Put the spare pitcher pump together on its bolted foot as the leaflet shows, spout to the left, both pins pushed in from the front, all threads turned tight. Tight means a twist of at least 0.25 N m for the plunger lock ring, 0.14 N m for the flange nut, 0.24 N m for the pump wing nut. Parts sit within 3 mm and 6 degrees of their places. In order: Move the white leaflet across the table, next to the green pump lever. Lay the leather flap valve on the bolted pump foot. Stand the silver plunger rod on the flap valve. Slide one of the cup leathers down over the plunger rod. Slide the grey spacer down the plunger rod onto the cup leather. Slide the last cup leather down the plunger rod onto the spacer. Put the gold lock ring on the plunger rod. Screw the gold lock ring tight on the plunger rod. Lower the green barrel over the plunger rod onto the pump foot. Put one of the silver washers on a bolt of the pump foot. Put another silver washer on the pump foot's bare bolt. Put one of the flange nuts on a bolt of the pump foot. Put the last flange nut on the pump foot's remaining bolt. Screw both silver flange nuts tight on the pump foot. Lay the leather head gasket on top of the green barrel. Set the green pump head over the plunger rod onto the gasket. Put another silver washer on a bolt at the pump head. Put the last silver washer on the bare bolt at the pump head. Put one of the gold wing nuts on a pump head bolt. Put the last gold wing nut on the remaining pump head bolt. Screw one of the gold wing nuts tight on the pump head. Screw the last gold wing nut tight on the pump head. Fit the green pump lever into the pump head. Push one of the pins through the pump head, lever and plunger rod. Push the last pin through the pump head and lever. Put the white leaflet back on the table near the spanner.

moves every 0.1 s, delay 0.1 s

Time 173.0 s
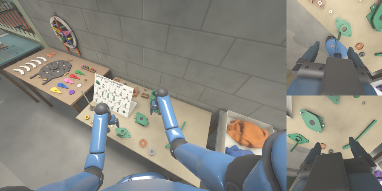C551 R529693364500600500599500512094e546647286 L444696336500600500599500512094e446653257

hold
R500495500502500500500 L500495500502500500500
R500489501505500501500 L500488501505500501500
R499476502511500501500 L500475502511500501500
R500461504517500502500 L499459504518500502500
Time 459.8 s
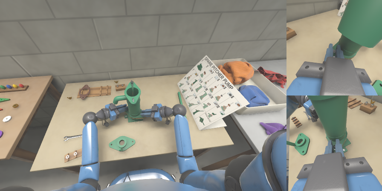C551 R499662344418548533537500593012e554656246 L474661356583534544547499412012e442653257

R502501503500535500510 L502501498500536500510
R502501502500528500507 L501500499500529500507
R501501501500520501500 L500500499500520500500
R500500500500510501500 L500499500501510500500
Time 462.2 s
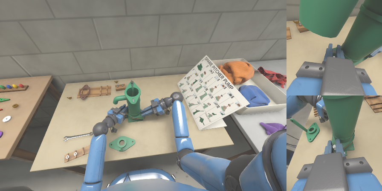C551 R499662343414547481479501598014e553652276 L474661357545534583588500453013e447655230

R499500501501517500500 L501501500500516500500
R499501503500526499500 L502502500499526500500
R499501504500533500500 L503502499500534500497
R500501504500536500497 L503502499500536500497
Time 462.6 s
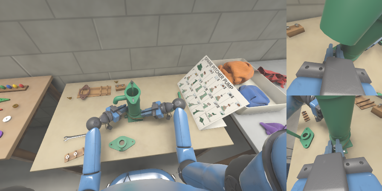C551 R499662344413547514516500599012e553655258 L474661357572534561565499424012e445655244

R500501504500537500497 L502502499500537500497
R500502504500537500497 L502502498500537501497
R501501503499535500510 L501501498501535501510
R501501502499528500506 L501501499500528500507
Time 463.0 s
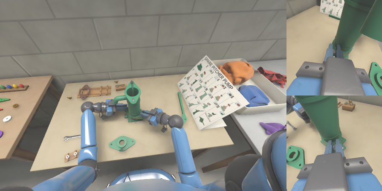C551 R499662345435548559567500574013e557655236 L475661356593534513514500401012e438649271

R501500501500520501500 L500501499500520500500
R500499500500510501500 L500500500500510500500
R500499499500501500500
R500500499500492500500 L500499500500493501500
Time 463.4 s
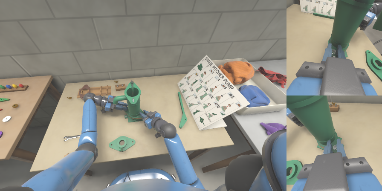C551 R500662345446547570579500561019e560654232 L475662355594533495495500400019e437644280

R499501499500484500500 L500500501500483501500
R498500499500474500500 L500500502500473500500
R498500498500467500500 L500500502500467500500
R498499497500464501500 L500500502500464500500
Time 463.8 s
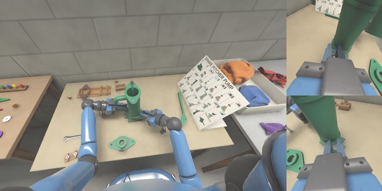C551 R499662345428548551558500582019e557655237 L475662356591534524526499403019e439650268

R499499497500462500500 L499500503501463500500
R499499497500462500500 L499500503501463500500
R500499497499464500495 L498500502500464499495
R500500498499471499500 L498499500500471499500
